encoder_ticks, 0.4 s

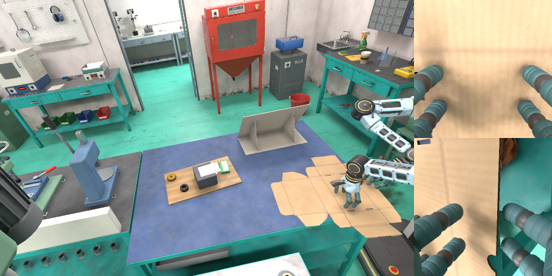R joints 88 21 -119 137 -150 94 123, 361 -47 7, 67 2 -74, -74 -3 -67, 34, tips 19 -25 131, 19 25 131, -19 26 131, -19 -25 131. L joints 101 10 -120 72 -70 68 -33, 531 43 17, 1 0 -100, 4 -100 0, 69, tips 19 43 131, 19 -43 131, -19 -43 130, -19 43 131. Torso joints 672. Base. Camera 1070 717 936, 9 -81 -58, -99 -2 -13
3050,2288,694,3605,341,3114,3447,34,19,-25,131,19,25,131,-19,26,131,-19,-25,131,3200,2165,687,2862,1255,2819,1669,69,19,43,131,19,-43,131,-19,-43,130,-19,43,131,672,0,0,2048

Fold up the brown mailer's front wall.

3118,2339,783,3608,447,3087,3363,34,19,-26,131,19,25,131,-19,26,131,-19,-25,131,3189,2161,682,2854,1252,2814,1667,70,18,44,131,19,-42,131,-19,-43,131,-19,43,131,671,0,0,2048
